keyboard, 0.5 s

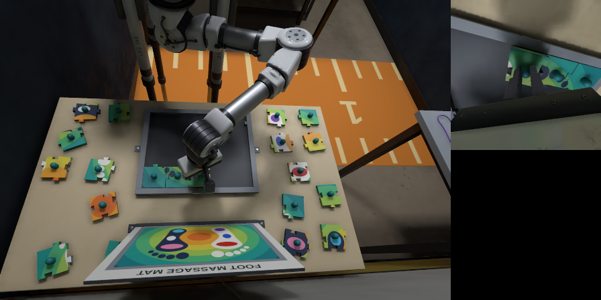R -3 660 236, -1 100 0, -86 -1 -51, 17. Base. Camera 711, 11 89 43, 99 -12 0

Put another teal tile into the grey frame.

> d1 f4 w1 x17
